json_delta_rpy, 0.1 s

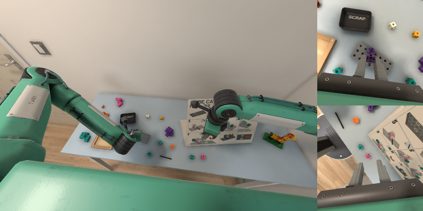R 391 -178 1004, 0 1 -100, 94 -34 0, 32. L 422 186 866, 60 10 -80, 17 -99 1, 19. Base. Head 6 50. Camera 132 8 1487, 64 7 -77, 11 -99 0

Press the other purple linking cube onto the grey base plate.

{"left": {"position": {"x": -0.9, "y": 3.6, "z": -6.5}, "rotation": {"roll": 0.2, "pitch": -2.2, "yaw": -6.0}, "grip": 0.00}}
